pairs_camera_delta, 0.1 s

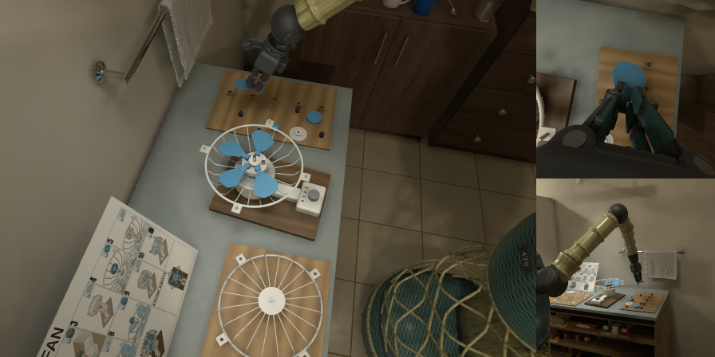R -35 -287 1049, -36 34 87, 37 -80 47, 13. Base. Camera 939, 4 -50 -86

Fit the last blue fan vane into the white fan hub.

position x=+3 y=+16 z=-22 rotation rx=+0.2 ry=-9.6 rz=-16.4 grip=-13 | base forward=+0 left=+0 turn_left=+0.0
